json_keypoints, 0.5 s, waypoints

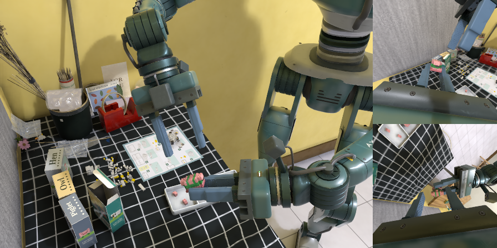R 550 -262 272, 36 47 -80, -33 87 37, 52. L 595 -218 223, 23 -95 -21, -95 -17 -28, 24. Camera 936 -106 665, -72 -28 -64, -37 93 0
{"right": {"points": [507.0, -319.1, 368.3, 561.8, -293.7, 258.4, 538.3, -230.9, 284.9]}, "left": {"points": [567.3, -104.5, 248.5, 574.6, -222.2, 217.1, 615.7, -214.8, 229.2]}}

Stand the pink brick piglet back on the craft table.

{"right": {"points": [528.2, -316.0, 359.2, 586.9, -282.6, 253.7, 566.5, -221.6, 286.3]}, "left": {"points": [567.2, -104.4, 248.5, 585.7, -220.0, 220.5, 604.6, -216.6, 226.1]}}
